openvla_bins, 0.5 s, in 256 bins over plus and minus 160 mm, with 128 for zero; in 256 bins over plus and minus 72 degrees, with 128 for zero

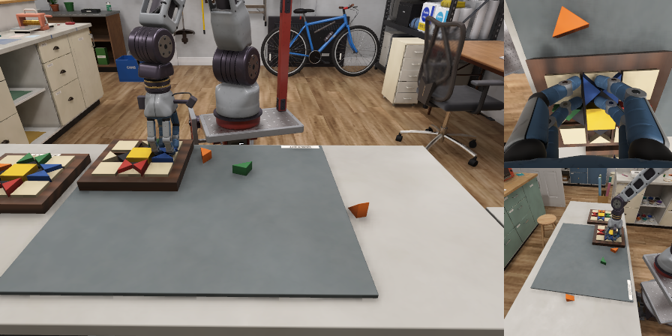R -223 -56 863, 0 87 50, -4 50 -87, 19, tips 18 -17 146, 18 18 147, -18 18 146, -18 -18 146. Camera 443, 0 -86 -50

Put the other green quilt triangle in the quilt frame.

135 118 120 128 126 127 41 128 127 128 128 128 128 128 128 128 128 128 128
